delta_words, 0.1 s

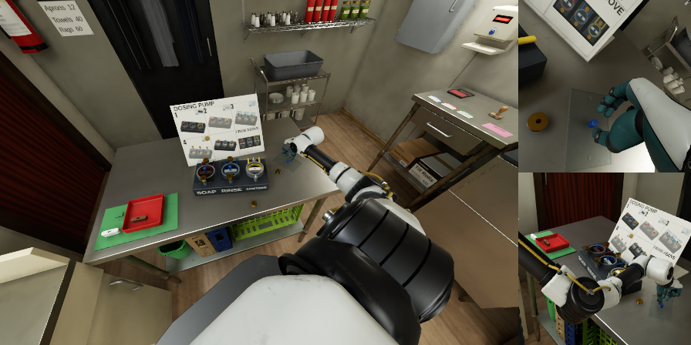R 151 634 638, 0 100 0, -44 0 90, 24, tips 15 27 124, 23 66 125, 7 66 125, -10 40 66, -21 39 60. Base. Head -40 50. Camera 682, 0 77 64, 100 0 0

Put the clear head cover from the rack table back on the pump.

R down 19 ccw 1 close 1t500500500i500500500m500500500r500500500l500500500 B500500500
